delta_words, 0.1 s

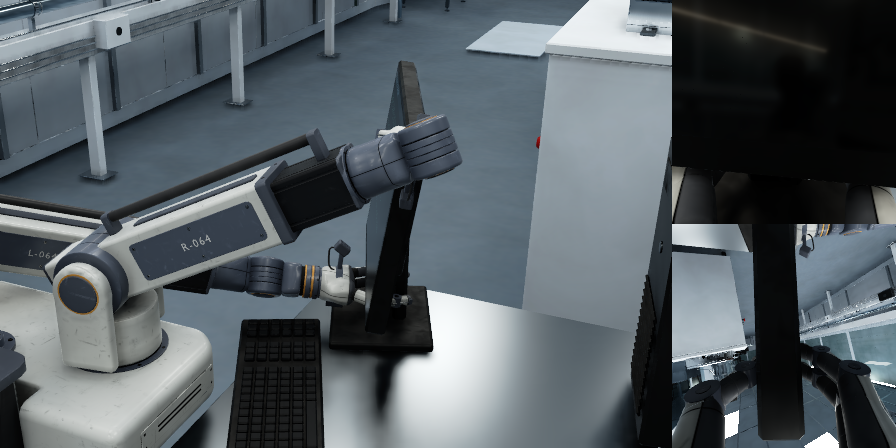R 112 435 1244, -2 34 94, -99 -15 4, 29, tips 0 -26 145, 12 20 147, -12 20 147. L 124 757 1400, 99 12 2, 2 -1 -100, 57, tips 0 31 145, 12 -43 147, -12 -43 146. Camera 820, 0 41 91, 100 -1 0

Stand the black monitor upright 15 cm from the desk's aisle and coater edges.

R right 1 down 1 near 4 tipaway 0 open 4t500497500i500502499m500502499 L down 7 near 4 tipaway 0 open 4t500503500i500498500m500498500
